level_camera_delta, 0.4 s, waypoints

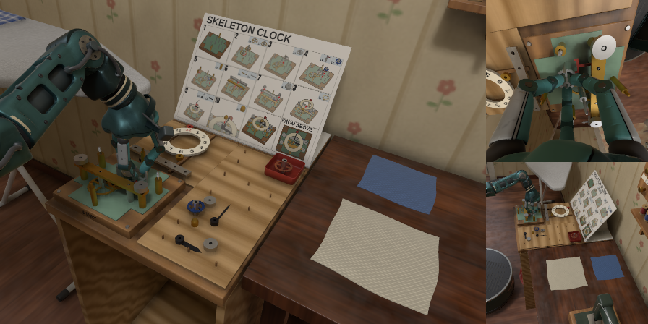R -172 445 572, 0 100 0, -91 0 -41, 12, tips 0 -15 152, 12 7 153, -12 7 152. Base. Camera 1263, 5 58 81, 100 -9 0

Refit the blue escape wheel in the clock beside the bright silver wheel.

R500494500500500500505t500498500i502501500m498501500 B500500500
